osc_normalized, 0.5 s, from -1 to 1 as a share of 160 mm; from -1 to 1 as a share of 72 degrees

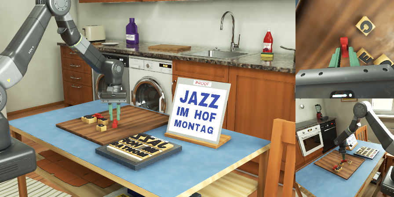R 609 -23 46, 0 0 -100, -71 71 0, 20. Base. Camera -381 -1232 530, 68 69 -25, 71 -71 -1

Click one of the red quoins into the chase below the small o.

[-0.003, 0.003, -0.066, 0.000, 0.000, -0.004, 0.63, 0.000, 0.000, 0.000]
